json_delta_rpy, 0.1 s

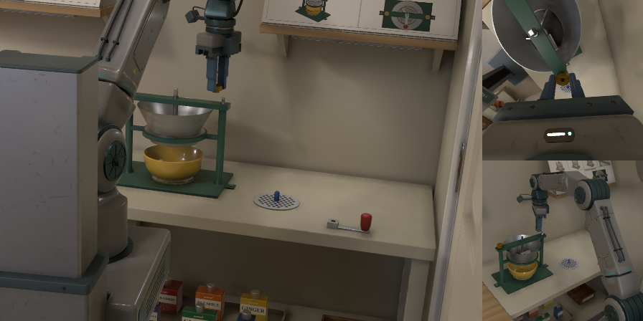R 641 -148 1063, 0 0 -100, 86 -51 0, 27. Camera -1149 -338 1468, 95 7 -31, 9 -99 6

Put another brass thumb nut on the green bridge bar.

{"arm": {"position": {"x": -2.8, "y": -6.3, "z": -2.2}, "grip": 0.00}}
